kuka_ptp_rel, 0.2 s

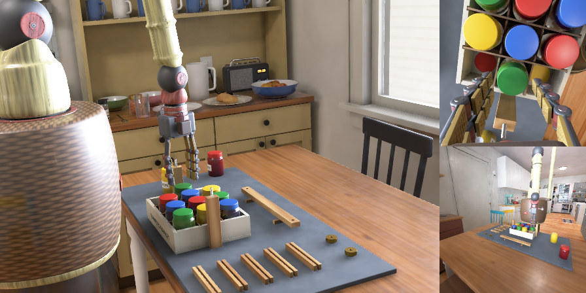R joints -32 17 58 97 0 8 96, 369 210 134, 0 0 -100, -89 -45 0, 59. Torso joints 405. Camera 224 -1235 608, 17 95 -26, 98 -20 -7

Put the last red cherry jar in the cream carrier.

PTP_REL {A1 -1.14, A2 -3.73, A3 -2.70, A4 2.02, A5 0.10, A6 4.36, A7 -2.10}
GRIP(65.6)
